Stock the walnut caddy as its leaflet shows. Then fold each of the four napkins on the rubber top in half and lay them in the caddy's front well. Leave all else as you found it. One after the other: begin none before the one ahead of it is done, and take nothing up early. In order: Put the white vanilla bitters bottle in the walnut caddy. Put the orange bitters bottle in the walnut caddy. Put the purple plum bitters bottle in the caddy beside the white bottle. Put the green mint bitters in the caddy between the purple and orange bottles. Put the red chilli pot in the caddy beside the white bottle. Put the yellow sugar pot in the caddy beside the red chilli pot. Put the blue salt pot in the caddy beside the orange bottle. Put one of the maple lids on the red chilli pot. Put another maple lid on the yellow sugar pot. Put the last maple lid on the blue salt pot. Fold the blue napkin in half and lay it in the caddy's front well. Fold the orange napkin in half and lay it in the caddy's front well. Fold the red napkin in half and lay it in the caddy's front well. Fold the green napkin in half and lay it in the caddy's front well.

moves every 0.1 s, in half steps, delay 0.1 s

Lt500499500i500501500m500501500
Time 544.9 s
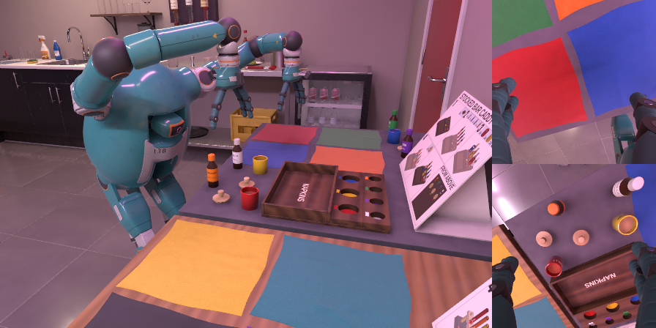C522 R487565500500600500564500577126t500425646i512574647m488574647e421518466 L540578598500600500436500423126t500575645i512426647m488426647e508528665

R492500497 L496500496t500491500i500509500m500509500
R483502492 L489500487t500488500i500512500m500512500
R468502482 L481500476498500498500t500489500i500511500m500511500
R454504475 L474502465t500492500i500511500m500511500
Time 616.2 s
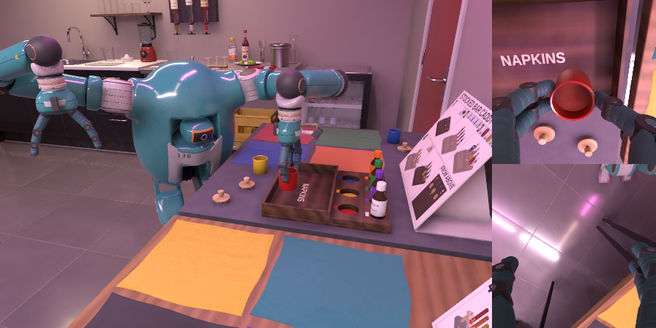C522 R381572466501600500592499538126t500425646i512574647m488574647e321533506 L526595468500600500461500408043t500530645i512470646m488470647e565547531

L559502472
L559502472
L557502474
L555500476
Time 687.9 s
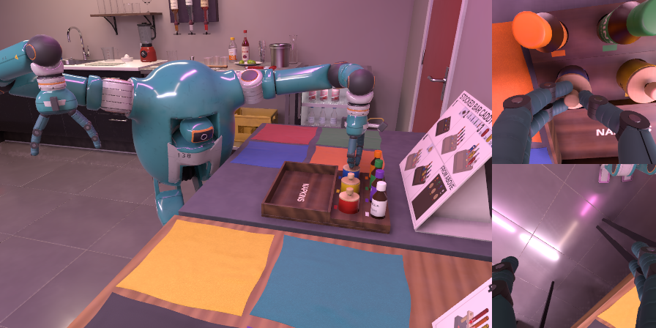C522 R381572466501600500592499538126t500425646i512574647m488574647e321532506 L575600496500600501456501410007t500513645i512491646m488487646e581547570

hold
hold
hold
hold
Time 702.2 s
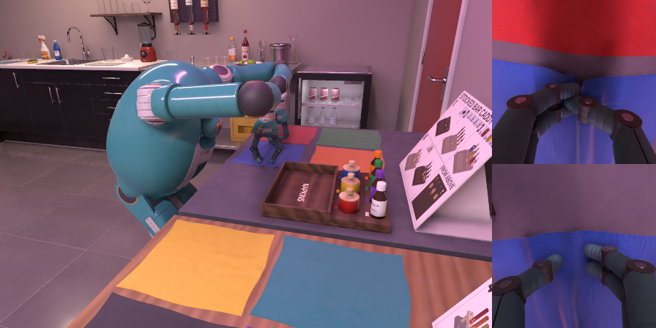C522 R514616546499600501405498531024t500478646i512519647m488520647e504546472 L525617591498600501595502469000t500498637i512498642m488499642e535555665

Rt500506500i500494500m500495500 Li500497504m500497504
Rt500506500i500494500m500495500 Lt500505506i500499503m500500503
Rt500506500i500493500m500494500 Lt500504505i500500503m500501502
Rt500506500i500494500m500494500 Lt500503504i500501502m500502501
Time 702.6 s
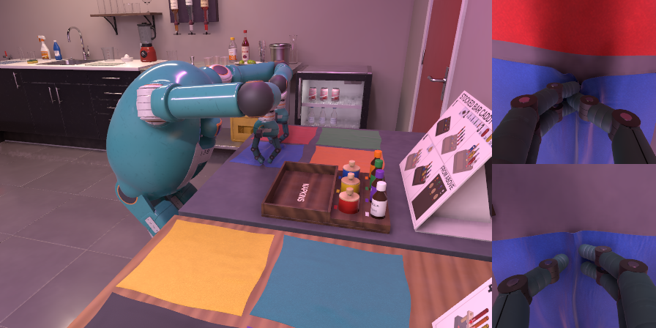C522 R514616546499600501405498531010t500486646i512512647m488514647e504545472 L526616591498600501595502469000t500501642i512498645m488498646e535555665

Rt500506500i500494500m500494500 Lt500501503i500502501
Rt500506499i500493499m500494499 Lt500497499i500505498m500506497
Rt500506499i500493499m500494500 Lt500486492i500514493m500515492
Rt500506499i500493499m500494500 Lt500476483i500522487m500523486
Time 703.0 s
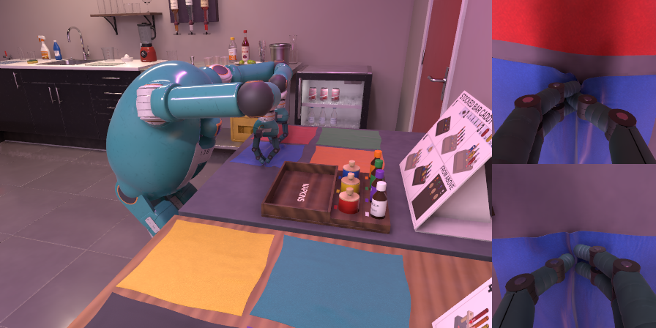C522 R513616546498600501405498531000t500492646i512507647m488508647e504545472 L526616591498600501595502469000t500500643i512499646m488499646e535554665

Rt500504499i500496499 Li500522487m500523486
Rt500503499i500497499
Rt500510496i500492497m500493497
Rt500521489i500483492m500484492
Rt500531480i500475486m500476486
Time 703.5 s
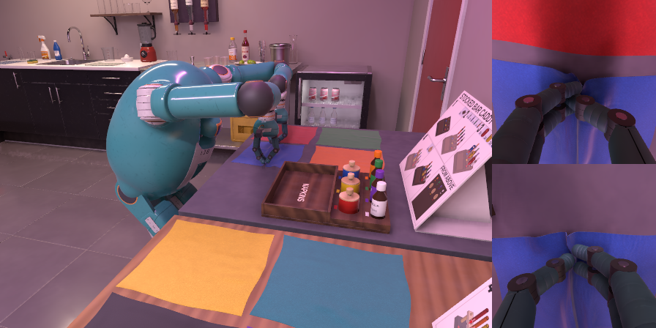C522 R513615546499600501405498531000t500492647i512506648m488506648e504545472 L525616591498600501595502469000t500498642i512501645m488501645e535555665

Rt500532478i500473484m500475485
hold
Ri500474485
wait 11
R500498500 L502502500
R500494500 L502498500
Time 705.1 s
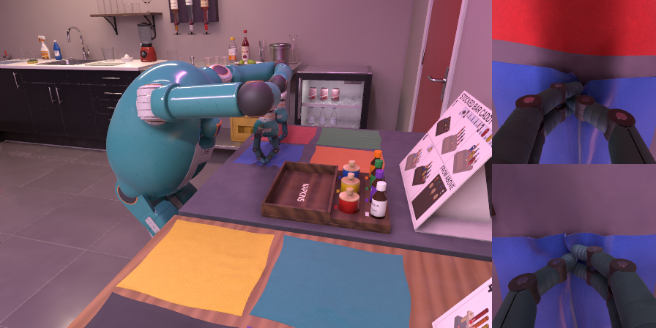C522 R514615546499600501405498531000t500494646i512505647m488503646e504545472 L525616591498600501595502469000t500497642i512501645m488502645e535555665

R502490498 L502492500
R502486500m500480488 L500486500
R500484500 L500484500
R500482500 L500482500
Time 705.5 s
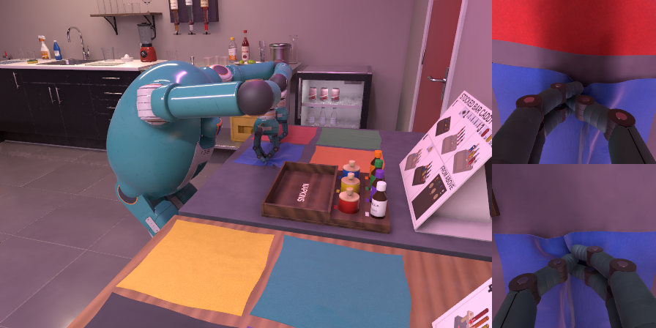C522 R514614546498600501405498531000t500495645i512505647m488501645e503544472 L526615591498600501595502469000t500497642i512502645m488502645e535554665

R500480500 L500480500
R500478500t500529480 L500478500t500508504i500494502m500494502
R500478500 L500478500
R500478500 L500480500m500495501
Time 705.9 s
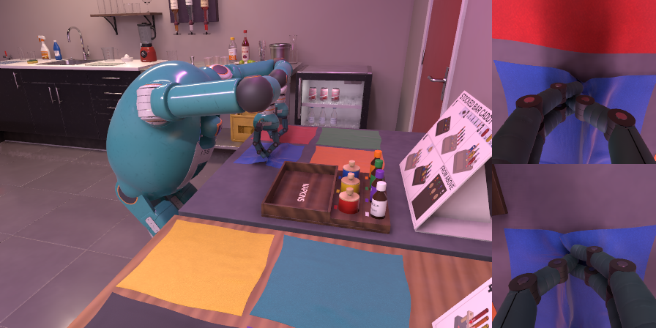C522 R514609546499600501405498531000t500495645i512504647m488501645e503542472 L526610591498600501595502469000t500498642i512501645m488501645e534552665

R500486500 L500486500t500504502i500499500m500499500
Lt500503501i500501499m500501499
hold
Lt500505502i500499500m500500499
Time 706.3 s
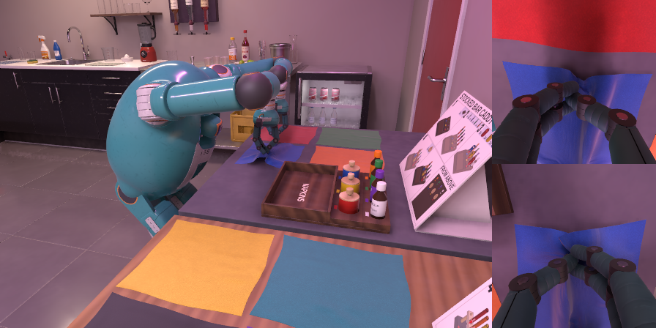C522 R514606546499600501405498531000t500495645i512504647m488501645e503540472 L525607591498600501595502469000t500499642i512498646m488498646e534550665

Lt500506502m500498500
Li500498501
hold
Lt500505502
hold
Lt500508502i500496501m500496501
Lt500520504i500483503m500483503
Lt500532504i500475502m500474503
Lt500534503i500470502m500469502
Lt500525500i500474500m500475500
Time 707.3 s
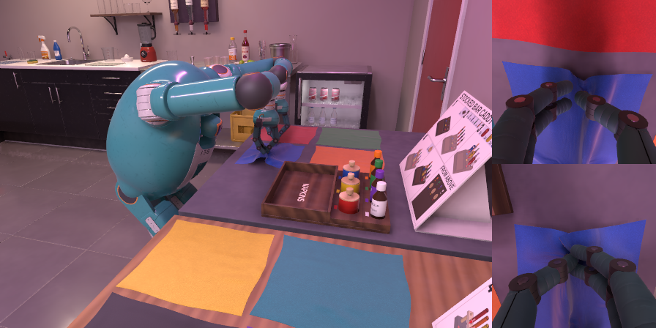C522 R514606546498600501405498531000t500495645i512504647m488501645e503540472 L525607591498600501595502469013t500515645i512486648m488485648e534550665

Li500484499m500485499
Lt500506500
Li500498499m500498499
Lt500499500i500500499
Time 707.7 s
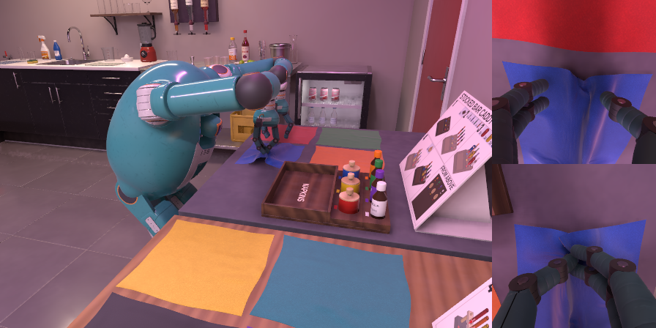C522 R514606546498600501405498531000t500495645i512504647m488501645e503540472 L525607591498600501595502469060t500540645i512462648m488462648e534550665

Lt500499500
hold
Lm500501499
Lt500499500i500501499
L500504498i500501500
L500510496
L501518494
L501526494
